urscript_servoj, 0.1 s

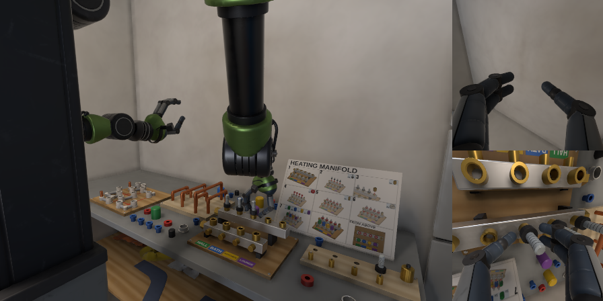R joints -24 21 68 -20 -96 -70, 547 -9 116, -2 32 -95, -5 95 32, 36, tips 0 -27 145, 12 26 146, -12 26 146. L joints 0 -50 142 1 -15 -2, 394 222 479, 88 0 47, 47 0 -88, 44, tips 0 31 145, 12 -30 147, -12 -30 147. Torso joints 840. Base. Camera -195 -395 481, 81 56 -17, 57 -82 0
servoj([-0.4183, 0.3626, 1.1904, -0.3502, -1.6832, -1.2214]) # right
rq_move(182) # right
set_thumb([0.000, -0.027, 0.145]) # right
set_index([0.012, 0.026, 0.146]) # right
set_middle([-0.012, 0.026, 0.146]) # right
servoj([0.0061, -0.8660, 2.4821, 0.0262, -0.2577, -0.0268]) # left
rq_move(165) # left
set_thumb([0.000, 0.031, 0.145]) # left
set_index([0.012, -0.030, 0.147]) # left
set_middle([-0.012, -0.030, 0.147]) # left
set_torso([0.840])
set_base([0.000, 0.000, 0.0000])

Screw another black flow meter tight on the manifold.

servoj([-0.4191, 0.3728, 1.1759, -0.3632, -1.4304, -1.8539]) # right
rq_move(183) # right
set_index([0.012, 0.027, 0.146]) # right
servoj([0.0063, -0.8660, 2.4820, 0.0272, -0.2576, -0.0276]) # left
set_thumb([0.000, 0.032, 0.145]) # left
set_base([0.000, 0.000, -0.0006])
